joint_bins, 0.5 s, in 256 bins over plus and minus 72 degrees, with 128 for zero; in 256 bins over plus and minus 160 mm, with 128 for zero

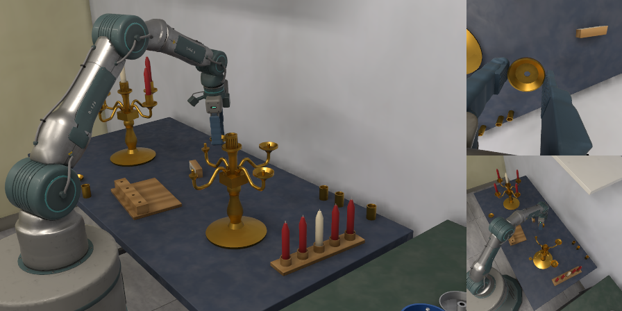R joints -15 39 78 4 54 57, 682 187 215, 12 9 -99, 69 71 15, 54. Torso joints 125. Base. Camera -338 -1149 841, 58 72 -39, 77 -64 -5

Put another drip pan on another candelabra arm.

140 104 150 128 132 118 126 128 128 128 128
